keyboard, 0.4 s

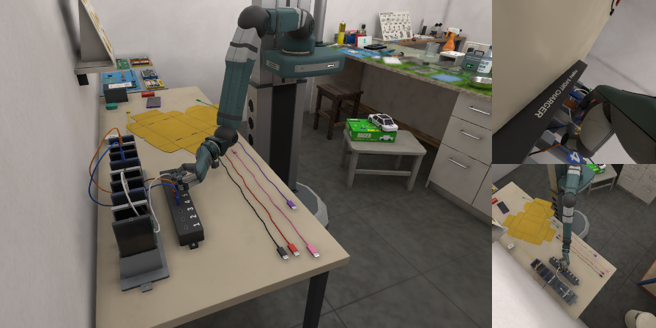R -214 486 713, -92 21 -33, 34 0 -94, 8, tips 18 31 107, 18 63 107, 6 44 74. Base. Camera 556, 0 51 86, 100 0 0

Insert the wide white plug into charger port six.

> d11 r3 w8 x1 thumb 0 1 0 index 0 -1 1
